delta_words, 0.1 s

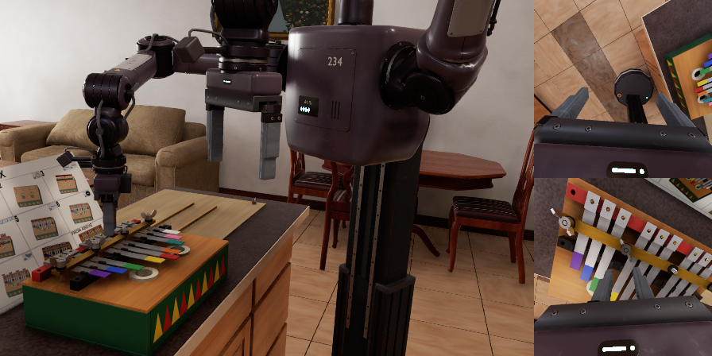R -316 363 988, -1 100 0, -19 0 98, 32. L -31 138 656, 0 100 0, -63 0 78, 110. Base. Camera 548, 1 24 97, 100 -5 0

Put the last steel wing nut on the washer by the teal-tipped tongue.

R right 29 down 1 away 47 ccw 5 tipright 1 close 1 L right 0 B500500500
